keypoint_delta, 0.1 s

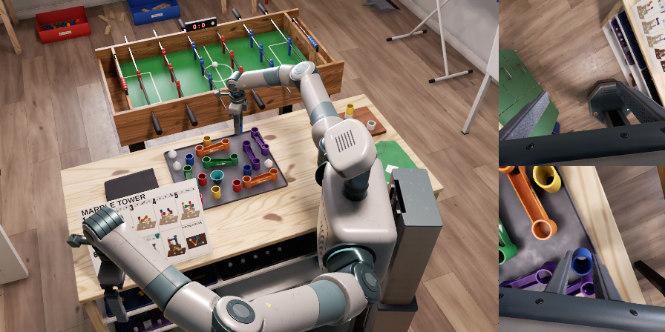R -76 1544 1734, 0 100 0, 24 0 97, 34. L -317 1110 653, 0 100 0, 3 0 100, 128. Base. Camera 1610, -1 72 70, 100 2 0

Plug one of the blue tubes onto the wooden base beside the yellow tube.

R541470504502501510497501490 L501500500499499500499500500 B500500500
